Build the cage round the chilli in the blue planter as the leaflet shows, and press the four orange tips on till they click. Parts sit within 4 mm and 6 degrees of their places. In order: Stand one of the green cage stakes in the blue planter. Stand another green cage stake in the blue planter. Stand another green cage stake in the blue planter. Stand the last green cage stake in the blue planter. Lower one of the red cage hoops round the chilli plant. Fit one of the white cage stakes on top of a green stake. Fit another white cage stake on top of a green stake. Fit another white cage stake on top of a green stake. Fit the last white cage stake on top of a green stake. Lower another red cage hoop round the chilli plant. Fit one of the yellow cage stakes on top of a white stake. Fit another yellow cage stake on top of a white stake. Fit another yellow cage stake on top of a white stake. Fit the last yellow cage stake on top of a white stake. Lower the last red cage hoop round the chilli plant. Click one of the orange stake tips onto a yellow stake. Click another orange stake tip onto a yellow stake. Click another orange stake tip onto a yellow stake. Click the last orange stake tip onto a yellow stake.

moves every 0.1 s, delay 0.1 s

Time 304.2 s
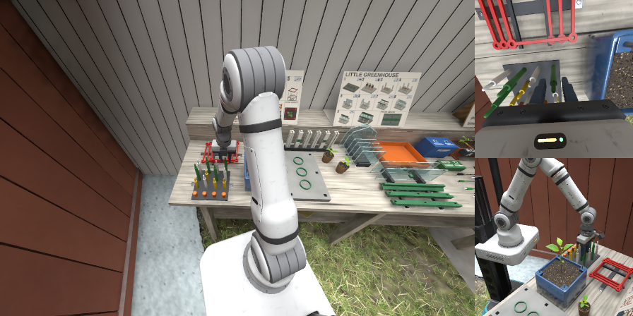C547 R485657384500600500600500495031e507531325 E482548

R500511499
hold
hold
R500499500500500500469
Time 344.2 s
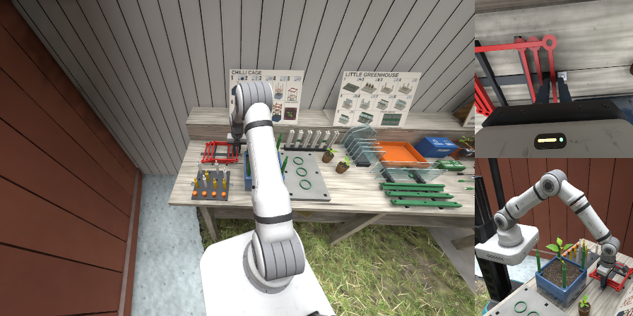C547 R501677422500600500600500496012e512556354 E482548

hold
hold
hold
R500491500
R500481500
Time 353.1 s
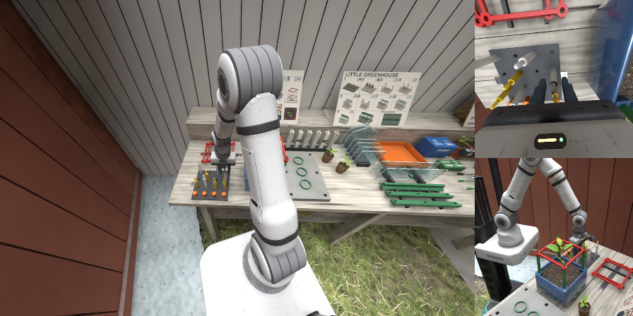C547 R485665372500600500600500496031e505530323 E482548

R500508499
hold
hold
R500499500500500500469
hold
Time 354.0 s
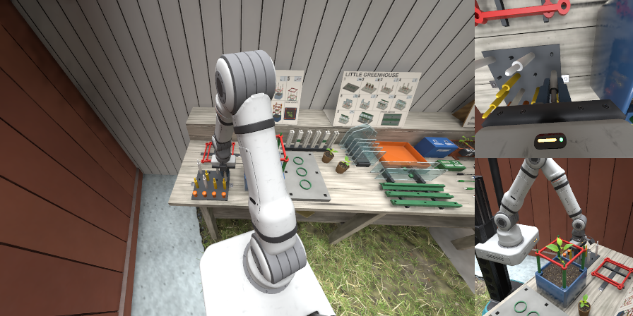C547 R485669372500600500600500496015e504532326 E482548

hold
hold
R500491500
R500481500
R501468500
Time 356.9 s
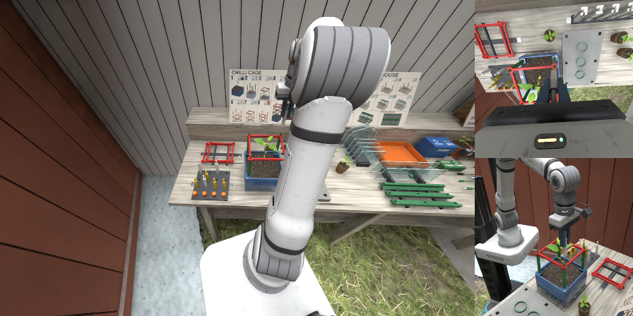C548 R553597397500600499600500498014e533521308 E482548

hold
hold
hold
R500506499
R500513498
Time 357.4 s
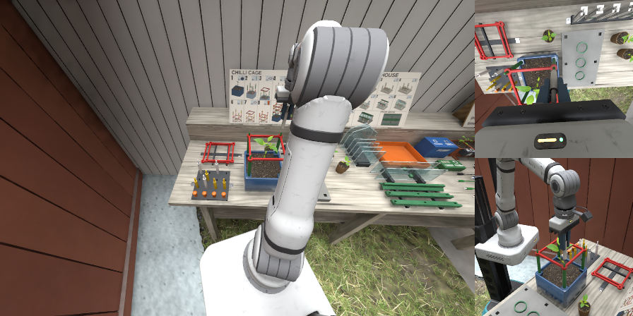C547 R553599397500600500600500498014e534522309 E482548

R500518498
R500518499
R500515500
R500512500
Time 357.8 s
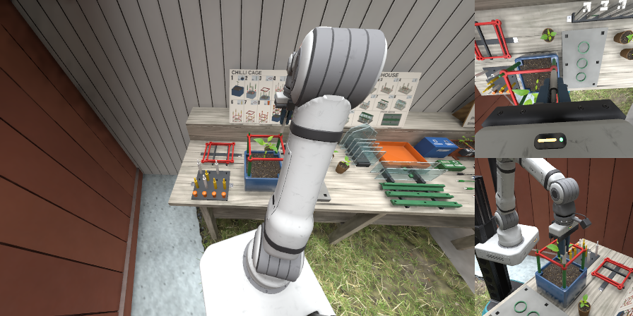C547 R553606397500600500600500498014e534522310 E482548

R500510499
R500509500
hold
R500503500
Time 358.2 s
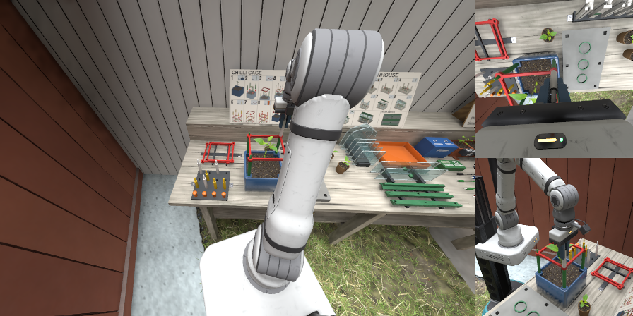C547 R553610397500600500600500498014e534523311 E482548

hold
hold
R500500500
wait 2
R500500500
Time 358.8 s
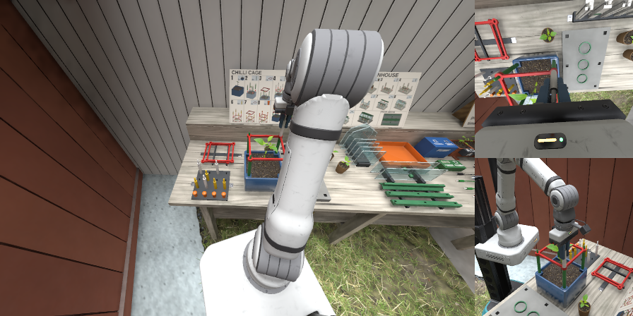C547 R553610397500600500600500498014e534523311 E482548

R500500500500500500517
hold
hold
hold
hold
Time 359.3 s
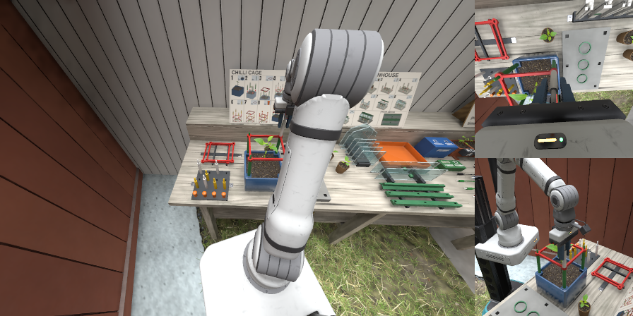C547 R553610397500600500600500498029e534523311 E482548

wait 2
R500495500
R500488500
R500477500
R500467500
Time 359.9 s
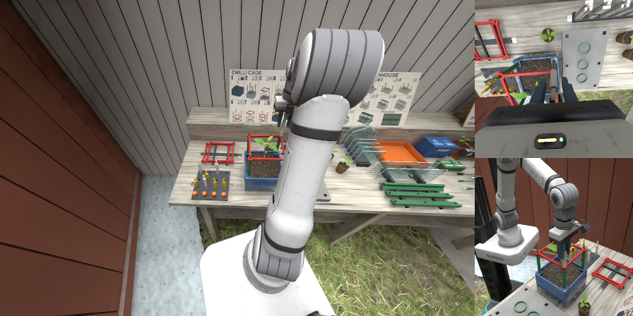C547 R553608397500600500600500498031e534522310 E482548

R497462499
R494463499
R482472498
R468484495
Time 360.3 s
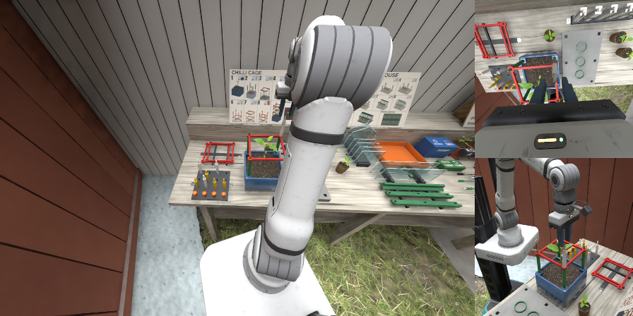C547 R552593397500600500600500497031e533521307 E482548

R456499493
R450511492500501500500
R449519492
R450523492
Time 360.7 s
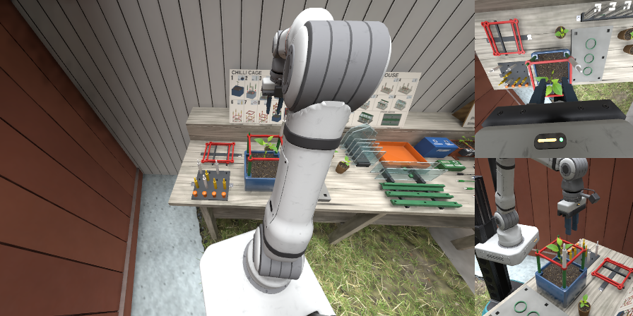C547 R535592394500600500600500497031e528519303 E482548

R451525492
R451526493
R452527493
R453529492
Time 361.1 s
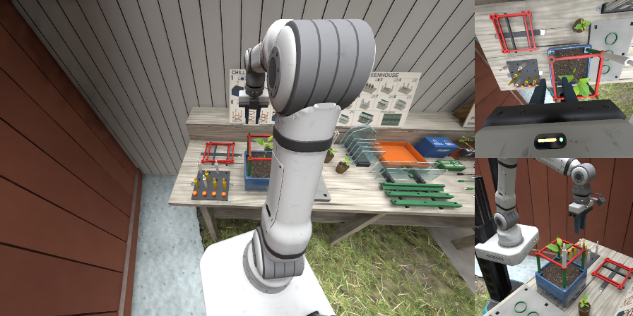C547 R514602391500600500600500497031e523519302 E482548

R454531492
R455532493500501500500
R457535494
R460538494
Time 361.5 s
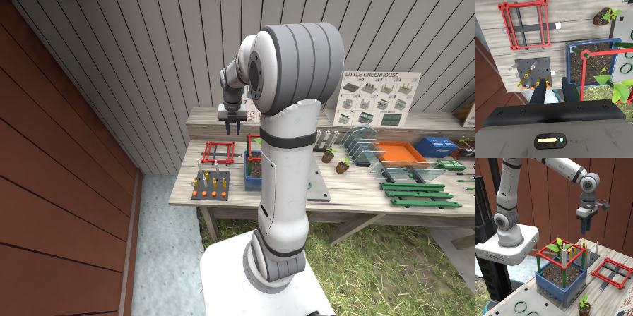C547 R494615388501600500600499496031e517521306 E482548

R464541494
R469545495
R476546496
R483545497
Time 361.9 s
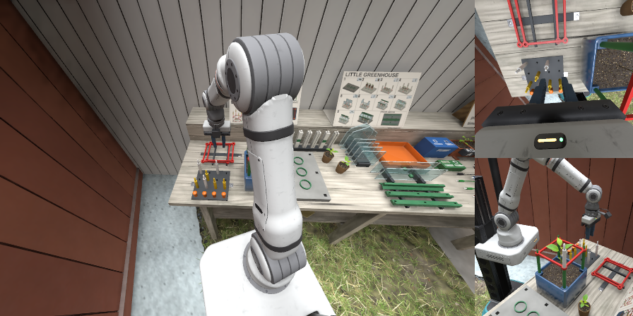C547 R478633386501600500600499496031e509525314 E482548

R491536498
R496525499
R499513499
hold
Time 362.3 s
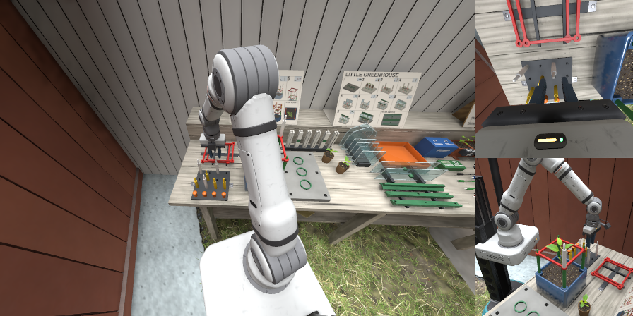C548 R473648385500600500600500496031e503530321 E482548

R500500500
hold
hold
R500505500
R501512500
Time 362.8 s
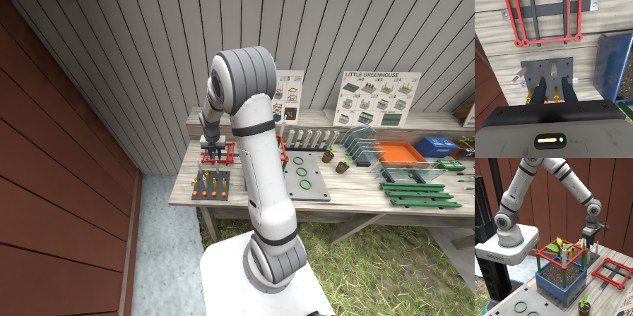C547 R473650385500600500600500496031e503530321 E482548

R501520500
R500526500
R500529499
R500529500
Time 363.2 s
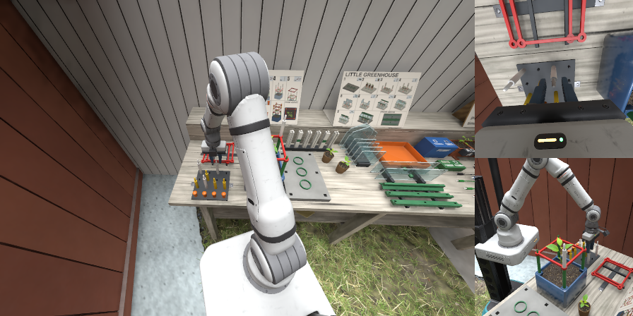C547 R473659385500600500600500496031e501533326 E482548

R501525500
R501519499
R500511499
hold
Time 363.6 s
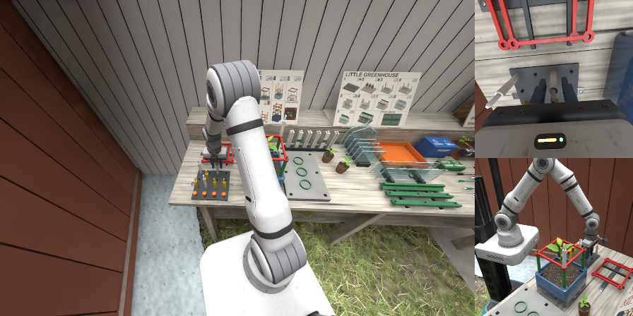C547 R474669384500600500600500496031e499538331 E482548

hold
R500499500500501500469
hold
R500500500500500500500
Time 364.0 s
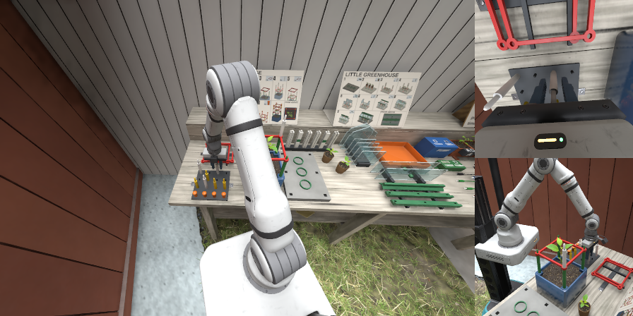C547 R473669385500600500600500495031e498538332 E482548

hold
hold
hold
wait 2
R500492500
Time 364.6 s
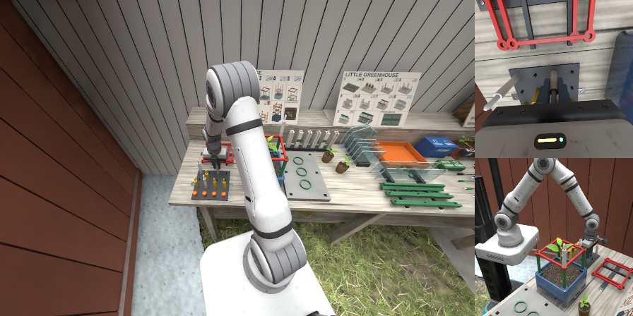C547 R473669385500600500600500495014e498538332 E482548

R500482500
R500468500
R501459500
R502451500
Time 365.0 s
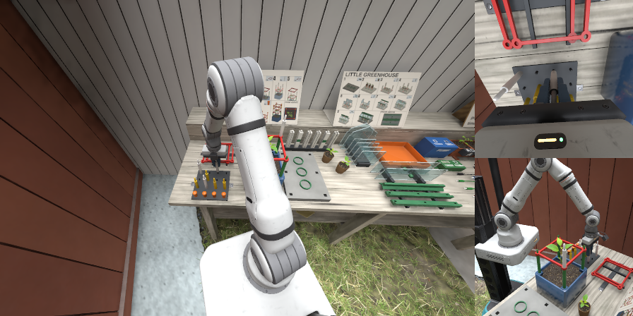C547 R473662385500600500600500495014e500535328 E482548

R504447499
R507446498
R509446497
R513447496
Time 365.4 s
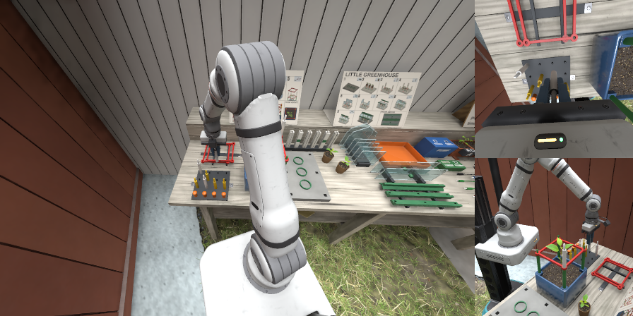C547 R475640384500600500600500495014e506527316 E482548

R516448495500499500500
R521450494
R525452492
R530455491
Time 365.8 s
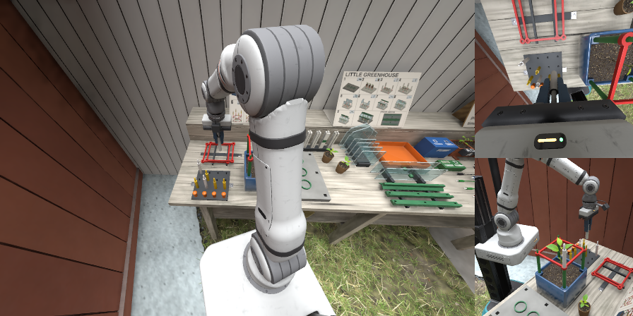C547 R482618382500600501600500496014e514520304 E482548

R534459489
R539465488
R544471486
R547476485
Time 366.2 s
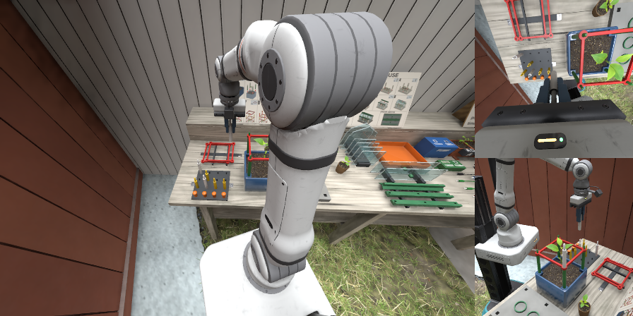C547 R496600377500600501600500496014e521517291 E482548

R549480485
R550483485499499499500
R551485484
R552488484
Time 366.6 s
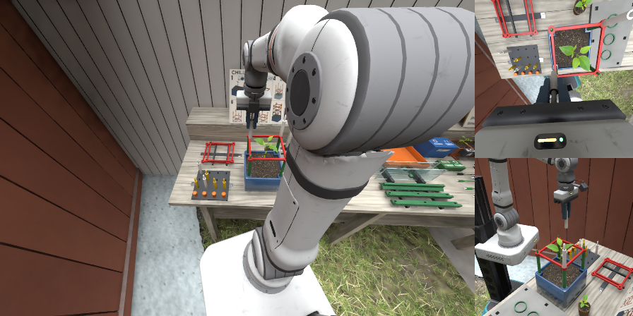C547 R517591371500600500600500497014e525515280 E482548

R552492484500500500500
R552498484
R550507485
R541519488
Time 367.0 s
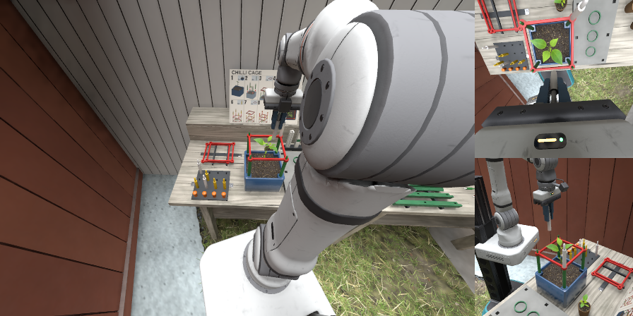C547 R538587364499600500600501497014e526515273 E482548

R530527491
R516527495
R506520498
R501511500
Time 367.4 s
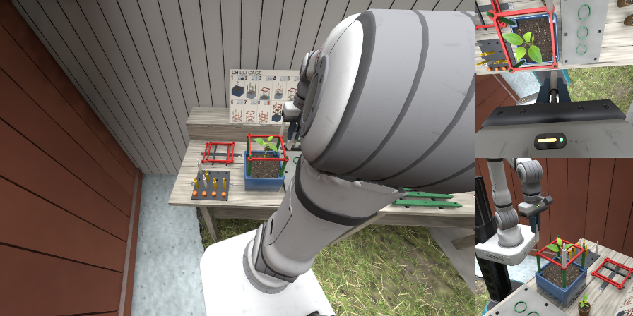C547 R552597359500600500600500497014e526515274 E482548

hold
hold
hold
R501507500
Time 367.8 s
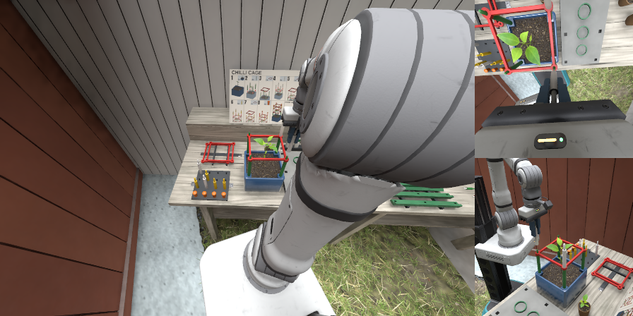C547 R552599360500600500600500497014e526515275 E482548

R501514500
R501517500
R501517500
R500515499
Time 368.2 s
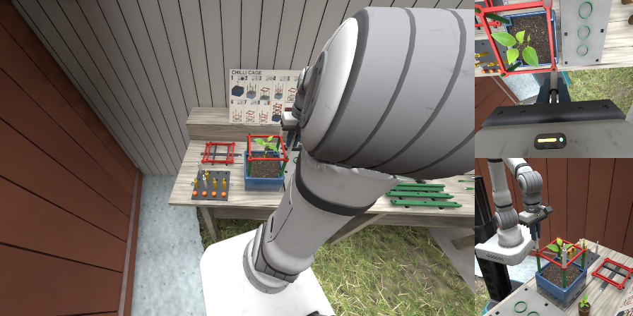C547 R552605360500600500600500497014e527515276 E482548

R500512499
R500510500
R500509500
R500505500
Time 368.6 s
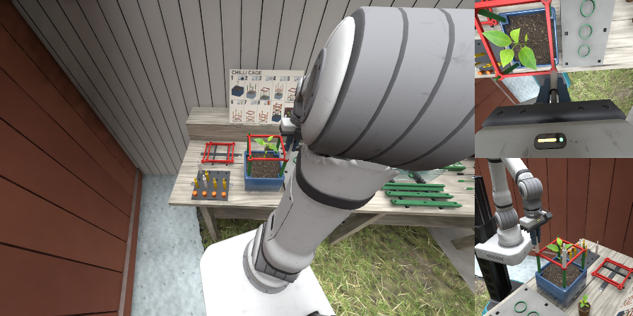C547 R552610359500600500600500497014e527515278 E482548

R500502500
R500502500
hold
hold
hold
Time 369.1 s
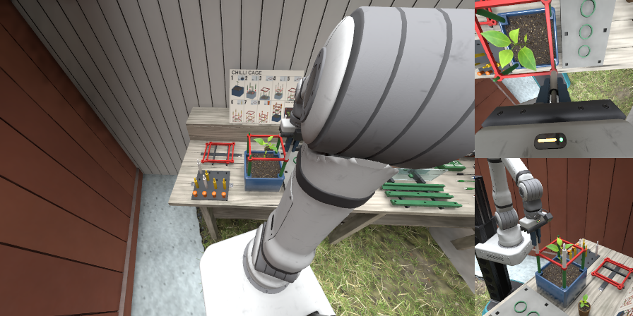C547 R552611360500600500600500497014e527515279 E482548

R500500500
hold
hold
hold
R500500500500500500517
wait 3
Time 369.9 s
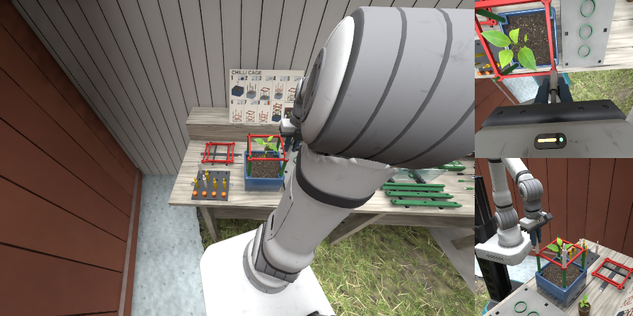C547 R552611359500600500600500497023e527515278 E482548

R500498500
R500491500
R500482500
R500472500
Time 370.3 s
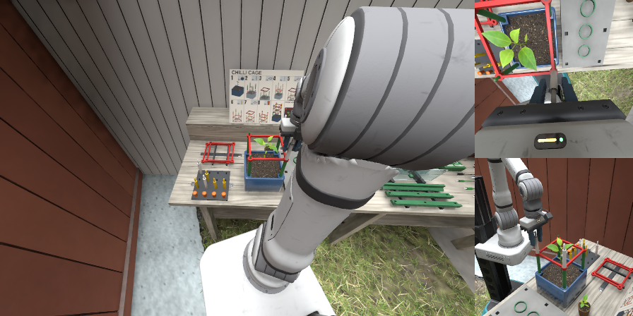C547 R552609359500600500600500497031e527515278 E482548

R499466500
R496463500
R489466501
R475476501
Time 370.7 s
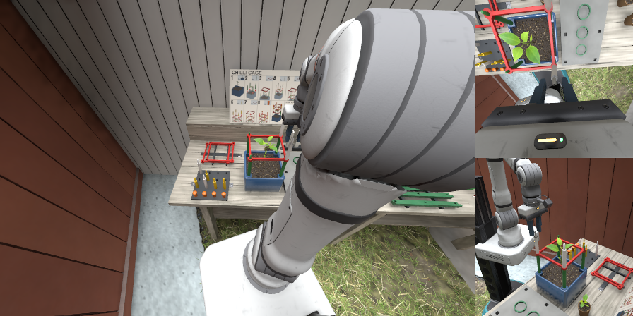C547 R552596359500600500600500497031e526515273 E482548

R462489501
R452502501
R449511501
R448517501
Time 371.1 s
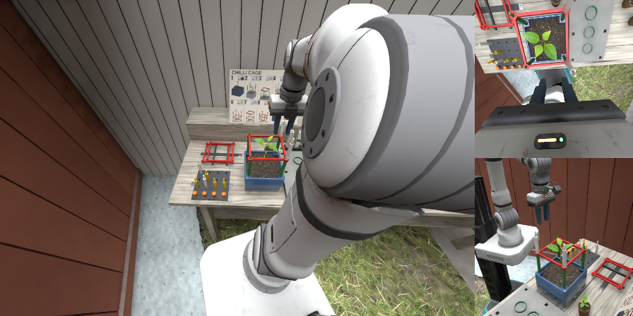C547 R537590360500600500600500497031e525515270 E482548

R448520501
R449523501
R450524501500501500500
R450525501
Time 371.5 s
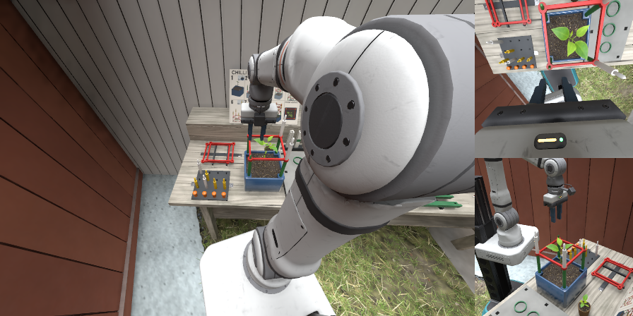C547 R515598360501600500600499497031e526515272 E482548

R450526501
R451527501
R452529501
R453531501
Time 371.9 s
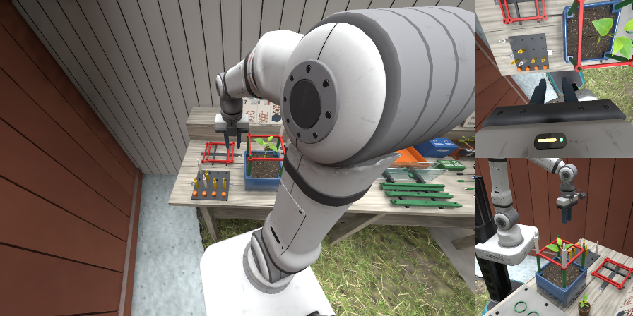C547 R494608361501600500600499496031e523515280 E482548

R455533500
R457535500
R460538501500501501500
R464542501
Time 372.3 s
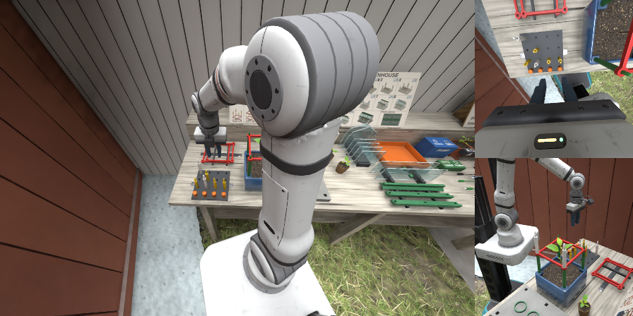C547 R475622361501600500600499496031e515517292 E482548

R470545501
R478545500
R486542500
R493532500
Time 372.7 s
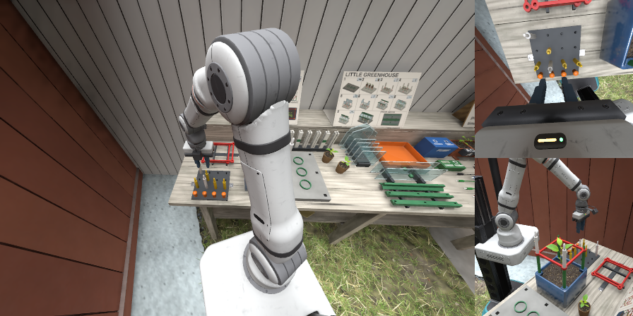C547 R462640362501600499600499496031e504522304 E482548

R498520500
R500508500
hold
hold
